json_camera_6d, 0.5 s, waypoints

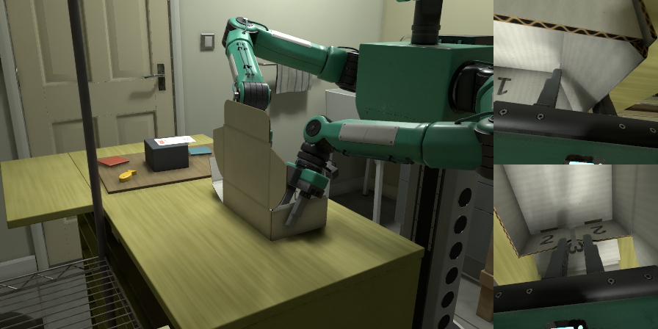R 2 25 1156, -7 96 27, -86 8 -50, 21. L 86 121 969, -42 91 -1, 50 22 -84, 39. Base. Camera 463, 0 -95 -32
{"right": {"position": [0.002, 0.025, 1.156], "rotation": [0.503, 0.269, -0.822, -0.862, 0.077, -0.502], "gripper": 0.021}, "left": {"position": [0.086, 0.121, 0.969], "rotation": [0.758, 0.358, 0.546, 0.500, 0.221, -0.838], "gripper": 0.039}, "base": [0.000, 0.000, 0.000]}

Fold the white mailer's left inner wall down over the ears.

{"right": {"position": [0.004, 0.031, 1.160], "rotation": [0.504, 0.272, -0.820, -0.862, 0.090, -0.500], "gripper": 0.022}, "left": {"position": [0.091, 0.132, 0.965], "rotation": [0.775, 0.359, 0.521, 0.501, 0.155, -0.852], "gripper": 0.010}, "base": [0.001, 0.000, 0.000]}
